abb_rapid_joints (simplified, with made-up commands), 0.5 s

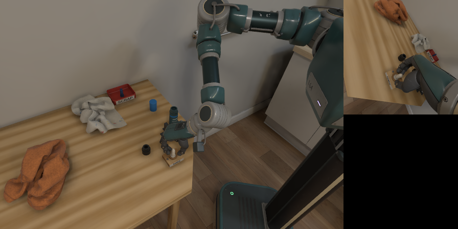R joints 92 7 -121 107 -133 78 -56, 470 83 848, -1 0 -100, 99 -16 -1, 22, tips 15 27 124, 24 65 125, 7 65 125, -10 40 66, -21 39 59. Torso joints 704. Base. Camera 435 525 1469, 8 -70 -71, -99 -15 4
MoveAbsJ [91.8,7.1,-120.7,107.2,-132.8,77.8,-56.3], v10, fine, tool0;
g_MoveTo 22.5;
Set_thumb [14.8,27.3,124.1];
Set_index [23.9,64.7,125.5];
Set_middle [6.6,64.8,125.2];
Set_ring [-9.6,40.1,66.3];
Set_little [-21.4,38.9,59.5];
Set_torso [704.3];
Set_base [0.0,0.0,0.0];

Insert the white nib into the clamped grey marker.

MoveAbsJ [89.9,7.9,-119.4,106.9,-134.3,78.9,-57.4], v20, fine, tool0;
g_MoveTo 10.3;
Set_thumb [15.4,34.4,123.6];
Set_index [23.4,58.6,124.9];
Set_middle [6.6,59.4,124.6];
Set_ring [-10.1,40.0,65.1];
Set_little [-21.3,38.8,58.5];
Set_torso [706.6];
